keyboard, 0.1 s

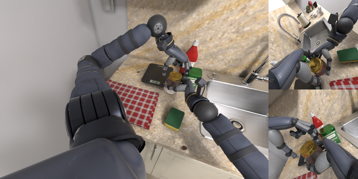R 180 392 445, -68 33 66, 70 0 72, 55, tips 15 13 124, 21 82 125, 4 84 125, -13 86 122, -27 83 109. L 184 336 441, 0 100 0, -99 0 11, 75, tips 15 -2 125, 23 -92 126, 6 -92 125, -10 -40 66, -21 -39 60. Camera 492, 0 70 71, 100 0 0

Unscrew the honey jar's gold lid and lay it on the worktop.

R> x15 L> x6 thumb 0 -4 0 index 0 5 1 middle 1 5 1
